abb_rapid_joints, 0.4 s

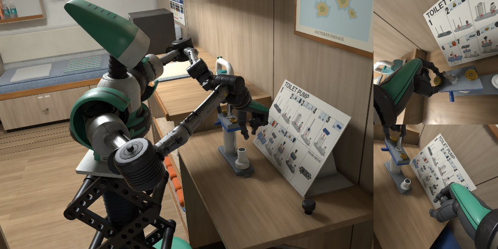R joints 95 60 -69 113 93 -71 3, 490 -142 1043, 0 -1 -100, 65 76 -1, 10, tips 15 29 124, 15 65 125, 7 43 74, -10 40 66, -22 39 59. L joints 113 56 -95 137 68 -106 116, 408 180 988, 0 -1 -100, -77 -64 1, 11, tips 4 -30 124, 26 -66 125, 7 -45 69, -10 -41 62, -21 -41 56. Torso joints 222. Base. Camera 434 -1132 1550, -13 90 -42, 99 9 -10
T_ROB_R: MoveAbsJ [95.3,60.5,-69.2,112.8,93.5,-70.5,3.1], vmax, fine, tool0;
T_ROB_R: g_MoveTo 10.2;
T_ROB_R: Set_thumb [15.0,29.0,124.3];
T_ROB_R: Set_index [15.3,65.0,125.2];
T_ROB_R: Set_middle [6.5,43.4,73.8];
T_ROB_R: Set_ring [-9.9,40.3,66.0];
T_ROB_R: Set_little [-21.7,39.0,59.4];
T_ROB_L: MoveAbsJ [113.4,55.8,-95.0,137.0,68.1,-106.2,115.9], vmax, fine, tool0;
T_ROB_L: g_MoveTo 11.1;
T_ROB_L: Set_thumb [4.2,-29.5,124.1];
T_ROB_L: Set_index [25.9,-66.2,125.1];
T_ROB_L: Set_middle [7.0,-45.1,69.0];
T_ROB_L: Set_ring [-9.7,-41.2,61.9];
T_ROB_L: Set_little [-21.0,-40.5,55.7];
Set_torso [222.3];
Set_base [0.0,0.0,0.0];

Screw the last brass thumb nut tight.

T_ROB_R: g_MoveTo 9.6;
T_ROB_R: Set_thumb [15.0,29.1,124.3];
T_ROB_R: Set_index [14.7,65.1,125.0];
T_ROB_R: Set_middle [6.5,43.5,73.9];
T_ROB_R: Set_ring [-9.9,40.4,65.5];
T_ROB_R: Set_little [-21.5,39.0,59.4];
T_ROB_L: g_MoveTo 0.0;
T_ROB_L: Set_thumb [15.4,-37.1,122.2];
T_ROB_L: Set_index [16.2,-57.7,122.9];
T_ROB_L: Set_middle [6.9,-45.1,68.3];
T_ROB_L: Set_ring [-9.8,-41.2,61.5];
T_ROB_L: Set_little [-21.0,-40.6,55.3];
Set_base [0.0,-0.1,0.0];
